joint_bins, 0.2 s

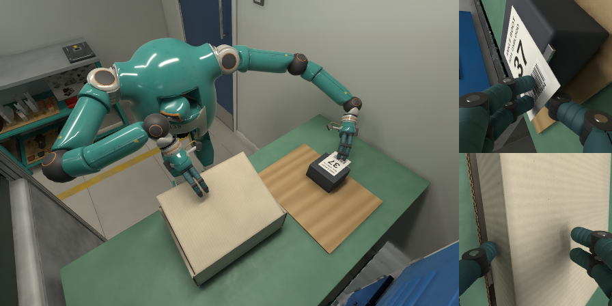R joints 79 50 -49 123 65 -89 72, 467 -55 189, 39 25 -88, 89 13 43, 72, tips 0 -47 145, 12 43 147, -12 43 146. L joints 32 82 -37 55 -18 61 81, 518 545 88, 62 -60 -50, -35 35 -87, 2, tips 0 11 146, 12 -8 147, -12 -8 148. Torso joints 457. Base. Camera 886 -110 808, -61 25 -75, 41 91 -3

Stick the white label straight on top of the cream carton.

120 129 123 137 111 133 132 138 128 129 128 128 128 128 128 128 128 128 128 128 128 128 128 128 0 128 123 125 128 129 126 128 132 125 128 128 128 128
